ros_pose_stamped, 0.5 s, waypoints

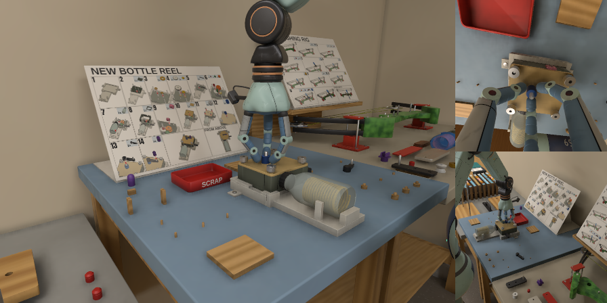R 392 201 78, 0 0 -100, -34 -94 0, 20, tips 0 -17 146, 16 10 146, -16 10 147. Base. Camera -22 610 243, 77 -58 -26, -60 -80 -1
pose: {position: {x: 0.3921, y: 0.2012, z: 0.0780}, orientation: {x: -0.985, y: 0.174, z: -0.002, w: 0.001}}
gripper: {position: 0.0205}
thumb: {thumb_x: 0.0000, thumb_y: -0.0173, thumb_z: 0.1465}
index: {index_x: 0.0158, index_y: 0.0098, index_z: 0.1465}
middle: {middle_x: -0.0162, middle_y: 0.0096, middle_z: 0.1467}
base: {forward: 0.0000, left: 0.0000, turn_left: 0.000}

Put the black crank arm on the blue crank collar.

pose: {position: {x: 0.3919, y: 0.1992, z: 0.1030}, orientation: {x: -0.986, y: 0.169, z: -0.002, w: 0.001}}
gripper: {position: 0.0321}
thumb: {thumb_x: 0.0000, thumb_y: -0.0244, thumb_z: 0.1464}
index: {index_x: 0.0208, index_y: 0.0121, index_z: 0.1466}
middle: {middle_x: -0.0209, middle_y: 0.0120, middle_z: 0.1468}
